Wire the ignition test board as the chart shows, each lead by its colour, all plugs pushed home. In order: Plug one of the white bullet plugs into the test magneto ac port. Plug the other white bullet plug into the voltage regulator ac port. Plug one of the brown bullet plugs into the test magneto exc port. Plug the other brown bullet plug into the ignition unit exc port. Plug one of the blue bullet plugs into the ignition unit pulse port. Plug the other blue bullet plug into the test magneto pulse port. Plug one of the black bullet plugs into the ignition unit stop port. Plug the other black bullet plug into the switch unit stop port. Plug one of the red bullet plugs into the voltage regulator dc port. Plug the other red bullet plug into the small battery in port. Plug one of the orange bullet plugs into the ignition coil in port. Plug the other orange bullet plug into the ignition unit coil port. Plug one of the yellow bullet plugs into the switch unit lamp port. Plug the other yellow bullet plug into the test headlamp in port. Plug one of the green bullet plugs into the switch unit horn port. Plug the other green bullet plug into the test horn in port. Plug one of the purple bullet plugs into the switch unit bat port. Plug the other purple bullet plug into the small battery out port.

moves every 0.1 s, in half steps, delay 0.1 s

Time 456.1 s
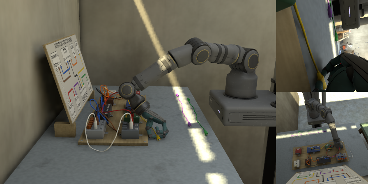C515 R521619522508585448599500515003t515527590i516548591m505537557e558541557

Rm501500498
Rt501509496i502491496m501500498
hold
hold
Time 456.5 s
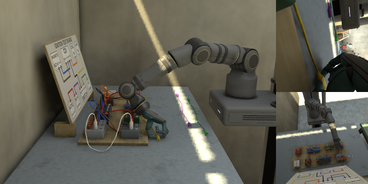C515 R521619521508585448599500515002t515528590i516548591m506537554e558541557

Rt501511495i501489494m500501499
Rt501508497i500493496
R501500503t500501500i499499500m500500501
R501498503t500499500i500501500m500499501
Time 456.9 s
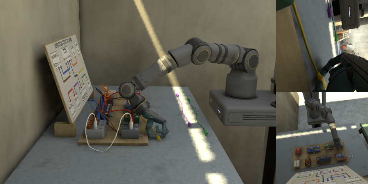C515 R521619522508585448599500515003t515528590i516548591m506537553e558541557

Rt500498500i500502500
Rt500498500i500502500
Rt500497500i500503500
Rt500497500
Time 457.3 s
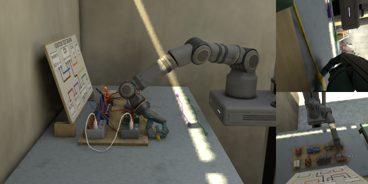C515 R521619522508585448599500515006t515525590i516550592m506536554e558540557

Rt500497500
Rt500497500
Rt500496500
hold
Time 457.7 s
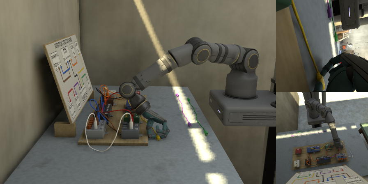C515 R521619522508585448599500515007t515525589i516552592m506536554e558540557

R497500501t500496501
hold
Rt499495502
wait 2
Rt500499502i499496500m499500508
Rt500500501i499495500
Rt500501501i500495500
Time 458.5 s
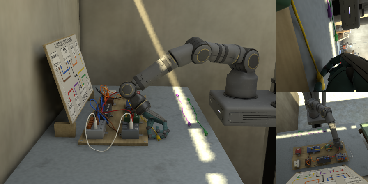C515 R521619522508585448599500515006t515525590i516550592m505536558e558540557

Rt500502500
Rt500502499i501496498
Rt501508496i502491494m500500498
Rt502513493i503487491m500500497
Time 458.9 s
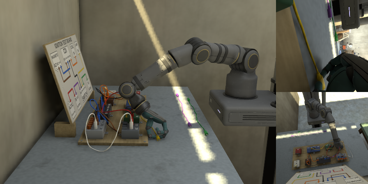C515 R521619522508585448599500515003t515526590i516548592m505536562e558540557

Ri502488492
Rt501510496i501490495m500500497
Rt500507497i501493497
Rm500500497
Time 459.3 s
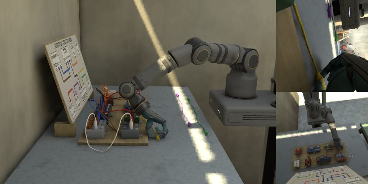C515 R521619522508585448599500515003t515527590i515547591m505536558e558540557

hold
Rm500500497
hold
hold
Rt500504498i501496498
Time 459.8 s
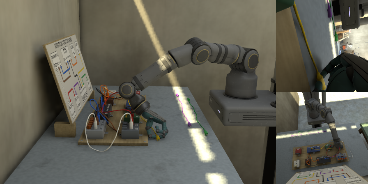C515 R521619522508585448599500515003t515527590i515547592m505536554e558540557

Rt500501500i500499500m500500501
Rt500499500i500501500
Rt500498500i500502500
Rt500498500i500502500
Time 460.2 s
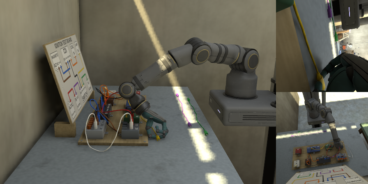C515 R521619522508585448599500515004t515526590i515548592m505536555e558540557

Rt500497500i500503500
R499498502t500495500i499503499
hold
Rt500494501i500501500
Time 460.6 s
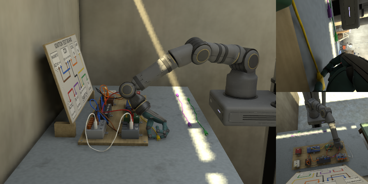C515 R521619522508585448599500515007t515525589i515552591m505536555e558540557

Rt500494501
Rt499493501
Rt499493502
Rt499492502
hold
Rt499492502
Rt499491501
R494500501
hold
R494500501
Rt498495502i500496500m500500507
Rt499497501i500495500
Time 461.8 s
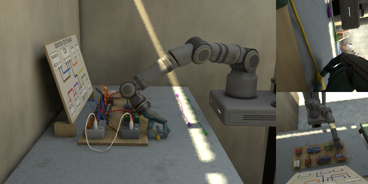C515 R522619522508585448599500515009t515523589i515552592m505536555e558540557

Rt499498501i500495500
Rt500499501i501495500
Ri500499500
Rt500500499i501496497
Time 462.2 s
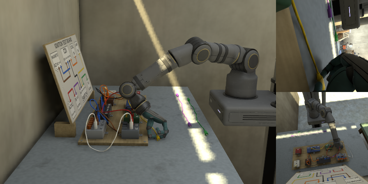C515 R521619522508585448599500515004t515525590i515548592m505536562e558540557

Rt500507497i502491494m500500498
Rt501511495i503486491m500500497
Rt501511495i502487492
Ri501487493m500500497
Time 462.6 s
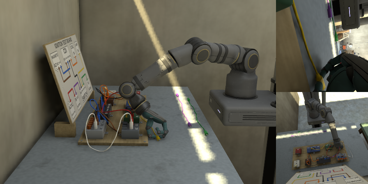C515 R521619522508585448599500515003t514526590i517547591m505536560e558540557

Rt501506497i501491496
Rm500500497
Rt501507496i501490494
Rt501506497i502491495m500500497
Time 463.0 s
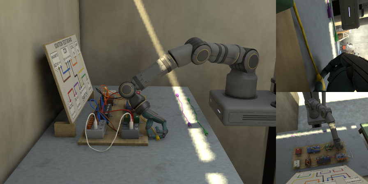C515 R521618522508585448599500515003t514526590i515547592m505536557e558540557

Rt501507496i501490494
Rt501509496i499489493m500500498
Rt502510495i501487492m500501498
Rt502512494i503486491
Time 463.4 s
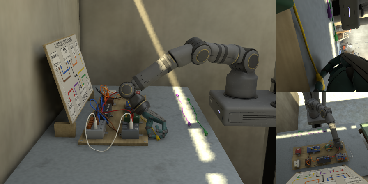C515 R521618522508585448599500515003t514526590i516547592m505537554e558540557

Rt502514493i503485490
Rt502514492
hold
R500498500
